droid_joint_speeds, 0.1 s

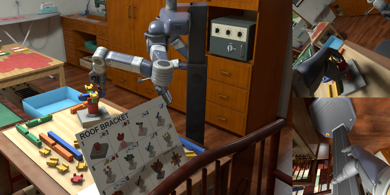R joints -3 -34 9 112 39 -115 77, 85 -82 763, -42 90 -13, -31 -27 -91, 96, tips 15 -12 123, 21 106 124, 4 106 125, -13 107 122, -28 104 102. L joints 98 82 -84 108 114 -75 -52, 354 325 975, 0 -2 -100, -50 87 -2, 45, tips 14 -16 125, 24 -77 125, 6 -77 126, -10 -41 61, -22 -40 55. Torso joints 558. Base. Camera -141 1844 1606, 16 -90 -40, -99 -16 -3

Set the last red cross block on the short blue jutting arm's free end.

[0.00, 0.00, 0.00, 0.00, 0.00, 0.00, 0.00, 0.00, 0.000, 0.000, 0.000, 0.000, 0.000, 0.000, 0.000, 0.000, 0.000, 0.000, 0.000, 0.000, 0.000, 0.000, 0.000, 0.00, 0.03, 0.04, 0.01, 0.03, -0.03, 0.02, 0.53, 0.000, 0.000, 0.000, 0.000, 0.000, 0.000, 0.000, 0.000, 0.000, 0.000, 0.002, 0.009, 0.000, 0.000, 0.000, 0.000, 0.000, 0.000, 0.00]
